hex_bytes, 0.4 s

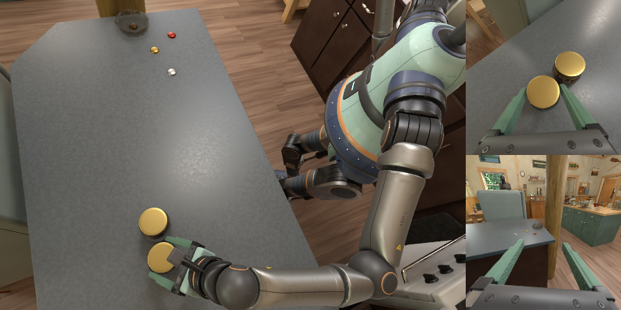R 391 485 900, -98 17 -4, -3 9 100, 80. L -48 632 22, -59 78 22, 35 0 94, 68. Camera 1633, 16 90 41, 98 -17 0

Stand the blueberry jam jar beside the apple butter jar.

8008008008008008000008518047957FD8127FD07E
